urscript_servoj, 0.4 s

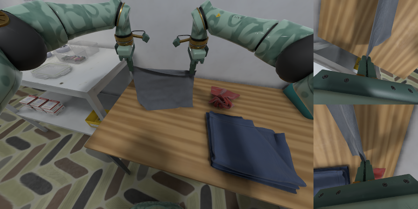R joints 116 17 -97 54 -124 112 -89, 679 -175 985, 13 -9 -99, 99 -2 13, 3. L joints 123 8 -116 45 -94 99 -90, 689 127 993, 14 0 -99, -99 3 -14, 2. Torso joints 220. Base. Head 0 47. Camera 199 0 1252, 68 0 -73, 0 -100 0
servoj([2.0270, 0.2951, -1.6846, 0.9394, -2.1630, 1.9554, -1.5558]) # right
rq_move(249) # right
servoj([2.1548, 0.1387, -2.0252, 0.7833, -1.6443, 1.7200, -1.5670]) # left
rq_move(251) # left
set_torso([0.220])
set_base([0.000, 0.000, 0.0000])
set_head([0.0002, 0.8214])

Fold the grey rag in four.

servoj([2.1073, 0.2822, -1.7135, 0.9136, -2.1321, 2.0498, -1.6266]) # right
rq_move(248) # right
servoj([2.2235, 0.1218, -2.0434, 0.7531, -1.6341, 1.8349, -1.6415]) # left
rq_move(255) # left
set_base([0.000, 0.000, -0.0003])
set_head([-0.0003, 0.8194])
